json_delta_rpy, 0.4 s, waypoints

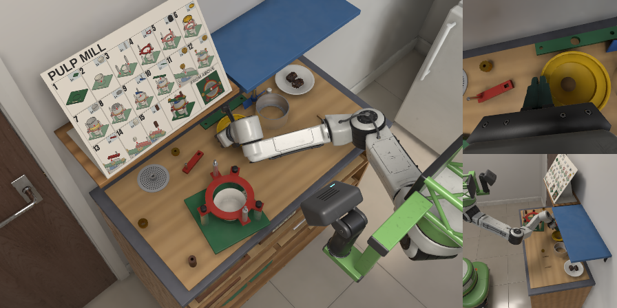R 1011 30 61, 58 -1 -82, -2 -100 0, 4. Base. Camera 341 601 1359, 39 -36 -85, -68 -74 0

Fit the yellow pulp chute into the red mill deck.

{"arm": {"position": {"x": -106.6, "y": 48.1, "z": 95.8}, "rotation": {"roll": -0.3, "pitch": 0.3, "yaw": -19.7}, "grip": 0.00}}
